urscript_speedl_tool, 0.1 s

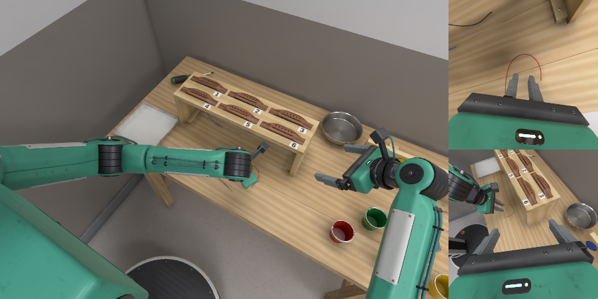R 269 616 348, -45 68 58, 74 -7 67, 110. L 47 818 429, 15 91 38, 50 26 -83, 22. Camera 871, -3 84 54, 100 3 0

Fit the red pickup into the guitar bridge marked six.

speedl(in_tool([0.005, -0.002, 0.004, -0.01, 0.03, 0.01]), a=5) # right
rq_move(0) # right
speedl(in_tool([0.022, 0.082, 0.012, -0.06, -0.33, -1.49]), a=5) # left
rq_move(204) # left
